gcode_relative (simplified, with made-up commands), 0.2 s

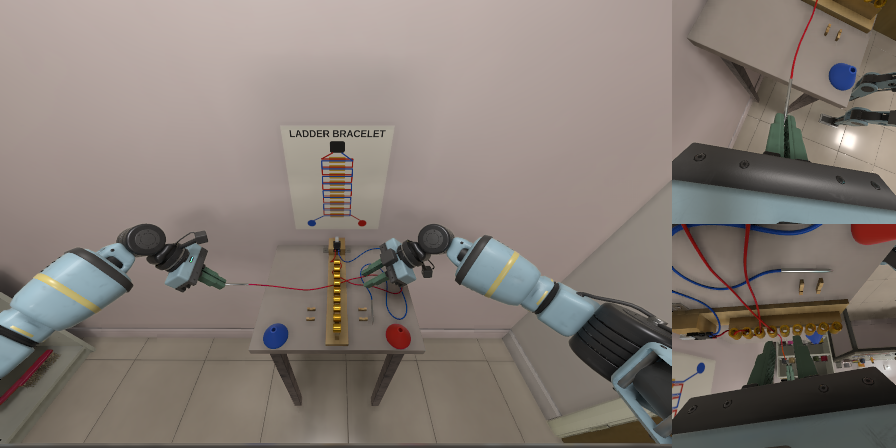R 512 -87 110, 0 71 -71, -99 -12 -11, 25. L 505 320 99, 9 -50 -86, -98 -18 0, 3. Base. Head 0 40. Camera 137 0 621, 77 0 -64, 0 -100 0

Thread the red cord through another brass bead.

T2 G91 G1 X-8.1 Y52.6 Z11.0 A3.4 B0.3 C2.4 S0.4
